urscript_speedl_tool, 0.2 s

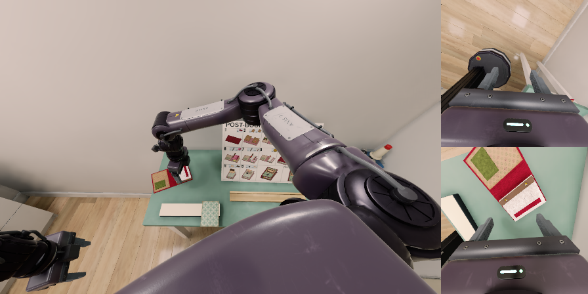R -174 609 337, 0 100 0, 16 0 99, 95. L -419 564 9, 0 100 0, -34 0 94, 70. Base. Head -29 52. Camera 1483, 0 79 62, 100 0 0

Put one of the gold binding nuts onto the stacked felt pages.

speedl(in_tool([-0.139, -0.013, 0.000, -0.01, 0.01, 1.58]), a=5) # right
rq_move(128) # right
speedl(in_tool([0.000, 0.000, 0.000, 0.00, 0.00, 0.00]), a=5) # left
rq_move(93) # left
set_base([0.000, 0.000, 0.00])
set_head([0.00, 0.00])
